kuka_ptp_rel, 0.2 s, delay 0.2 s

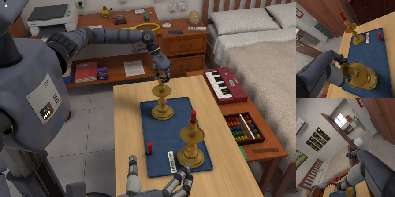R joints 28 36 11 115 -94 71 -118, 521 -209 556, 6 98 -19, 100 -6 -2, 96, tips 15 -12 123, 21 106 124, 4 106 125, -13 107 122, -28 104 102. L joints -39 67 36 96 100 -62 -52, 388 518 245, 0 1 -100, -80 60 1, 28, tips 15 -25 124, 24 -68 126, 6 -68 125, -10 -40 58, -21 -40 53. Torso joints 862. Camera 592 -514 1005, -20 74 -64, 98 21 -6

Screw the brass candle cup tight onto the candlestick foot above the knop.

R: PTP_REL {A1 0.07, A2 0.02, A3 -0.07, A4 0.18, A5 -0.10, A6 0.00, A7 0.21}
L: PTP_REL {A1 5.05, A2 4.44, A3 -8.63, A4 -3.62, A5 5.82, A6 -2.43, A7 -9.56}
L: GRIP(13.2)
L: SET_thumb({thumb_x -0.7, thumb_y 3.1, thumb_z 1.5})
L: SET_index({index_x 0.7, index_y -3.1, index_z 1.2})
L: SET_middle({middle_x 0.2, middle_y -2.6, middle_z 1.0})
L: SET_ring({ring_x -0.9, ring_y -1.1, ring_z -0.9})
L: SET_little({little_x -0.4, little_y -1.0, little_z -0.9})
